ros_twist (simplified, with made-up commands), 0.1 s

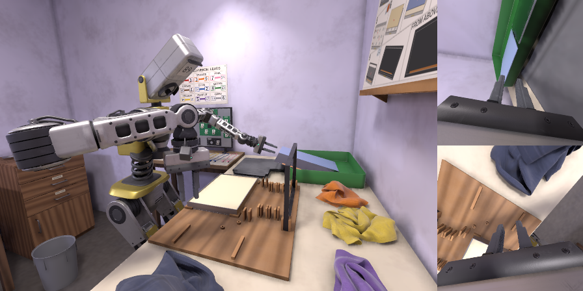R 317 -321 164, 0 0 -100, -78 -62 0, 26. L 507 542 99, 93 13 -35, -34 -6 -94, 24. Base. Camera 551 -804 401, -28 94 -20, 96 28 -4

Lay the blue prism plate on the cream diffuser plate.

right_twist: {linear: {x: 0.000, y: 0.000, z: 0.000}, angular: {x: 0.00, y: 0.00, z: 0.00}}
right_gripper: {position: 0.026}
left_twist: {linear: {x: 0.021, y: 0.042, z: 0.007}, angular: {x: 0.18, y: -0.18, z: -0.14}}
left_gripper: {position: 0.024}
cmd_vel: {linear: {x: 0.000, y: 0.000}, angular: {z: 0.00}}
